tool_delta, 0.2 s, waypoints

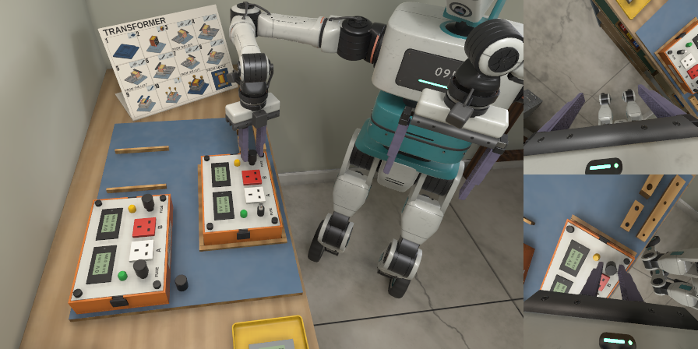R -2 664 724, 0 100 0, 87 0 49, 36. L 327 477 464, 0 100 0, -90 0 45, 128. Base. Camera 771, 3 72 70, 100 -4 0

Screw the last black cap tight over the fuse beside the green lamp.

R500500471 L500500500 B500500500
